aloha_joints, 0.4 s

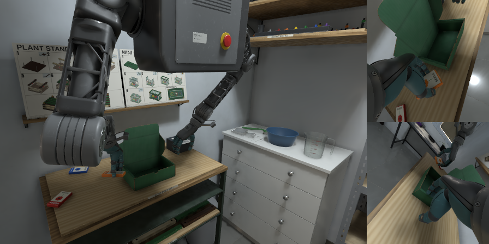R joints 54 64 -125 119 -7 -14 29, 225 -179 1011, 18 -1 -98, 7 100 0, 63, tips 15 8 124, 21 86 125, 4 86 125, -13 85 122. L joints -32 23 -19 119 14 -61 -14, 240 170 1000, -22 16 -96, -74 61 27, 44, tips 15 -17 124, 21 -76 125, 4 -76 125, -12 -76 122. Torso joints 697. Base. Camera -505 443 1446, 73 -62 -29, -64 -77 2
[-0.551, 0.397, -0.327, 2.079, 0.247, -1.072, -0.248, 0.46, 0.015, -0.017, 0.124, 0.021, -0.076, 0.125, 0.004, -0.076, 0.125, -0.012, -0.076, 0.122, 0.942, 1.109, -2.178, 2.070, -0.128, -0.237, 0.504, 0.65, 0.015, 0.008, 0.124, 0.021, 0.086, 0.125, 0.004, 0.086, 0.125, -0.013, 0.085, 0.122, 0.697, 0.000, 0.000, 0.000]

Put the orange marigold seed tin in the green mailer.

[-0.575, 0.177, -0.429, 2.036, -0.139, -0.985, 0.079, 0.31, 0.015, -0.043, 0.118, 0.020, -0.061, 0.122, 0.004, -0.068, 0.123, -0.013, -0.071, 0.121, 0.940, 1.110, -2.176, 2.069, -0.130, -0.236, 0.505, 0.65, 0.015, 0.009, 0.124, 0.021, 0.086, 0.125, 0.004, 0.086, 0.125, -0.012, 0.085, 0.122, 0.697, 0.000, 0.000, 0.000]
